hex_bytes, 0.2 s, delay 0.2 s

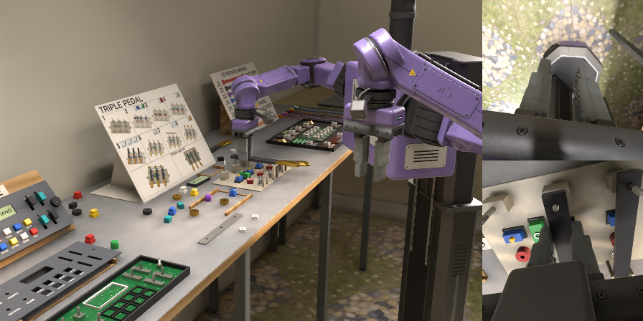R 12 531 1769, 0 100 0, 44 0 90, 21. L 235 332 1004, 0 100 0, -76 0 65, 27. Base. Camera 597, 0 30 96, 100 0 0

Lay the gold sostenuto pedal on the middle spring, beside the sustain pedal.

7FF7FE83B800800800FFF800800800800800800B53800800800
